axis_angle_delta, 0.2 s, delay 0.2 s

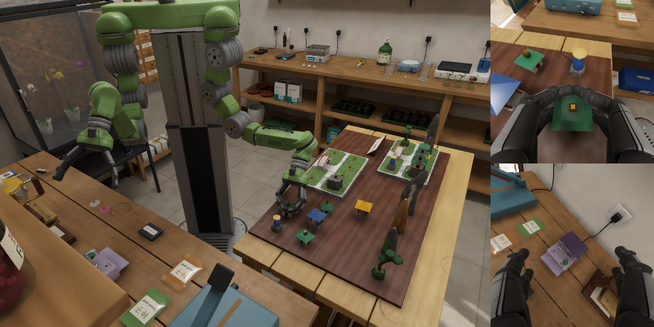R 587 -162 300, 69 -13 -71, 20 -91 36, 126, tips 18 -74 147, 18 74 147, -18 74 147, -18 -74 147. L 438 419 47, 66 -29 -70, -41 -91 0, 0, tips 18 8 144, 18 -6 142, -18 -23 147, -18 25 147. Base. Camera 1271 336 793, -83 -6 -55, -4 100 -5

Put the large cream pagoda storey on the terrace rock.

right position: 0.0 0.0 0.0; index: 0.0 0.0 0.0; middle: 0.0 0.0 0.0; ring: 0.0 0.0 0.0
left position: -2.5 3.5 3.6; rotation: -0.01 0.02 -1.00 1.7; thumb: 0.0 -0.1 -0.1; index: 0.0 0.2 -0.1; middle: 0.0 1.6 -0.5; ring: 0.0 -1.6 -0.4
base: 0.0 0.0 0.0
